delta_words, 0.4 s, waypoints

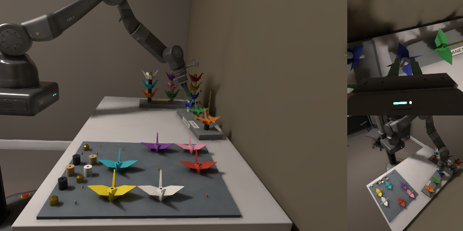R 99 280 1191, 42 91 -1, -2 0 -100, 30. Base. Camera 381, 2 31 95, 100 -7 0

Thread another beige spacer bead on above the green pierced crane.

R up 79 tipaway 0 B500500500
